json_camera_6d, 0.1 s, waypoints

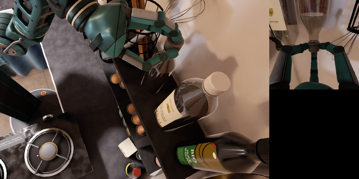R 73 -95 328, 98 13 14, 15 -98 -14, 18, tips 0 -25 151, 20 11 151, -4 2 150. Camera 1093, 13 -35 -93
{"arm": {"position": [0.073, -0.095, 0.328], "rotation": [-0.118, -0.163, 0.980, 0.147, -0.979, -0.145], "gripper": 0.018, "thumb": [0.000, -0.025, 0.151], "index": [0.020, 0.011, 0.151], "middle": [-0.004, 0.002, 0.150]}}

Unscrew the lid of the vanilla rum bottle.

{"arm": {"position": [0.081, -0.080, 0.353], "rotation": [-0.274, -0.163, 0.948, -0.015, -0.985, -0.174], "gripper": 0.015, "thumb": [0.000, 0.002, 0.136], "index": [-0.014, -0.008, 0.127], "middle": [0.026, -0.015, 0.121]}}
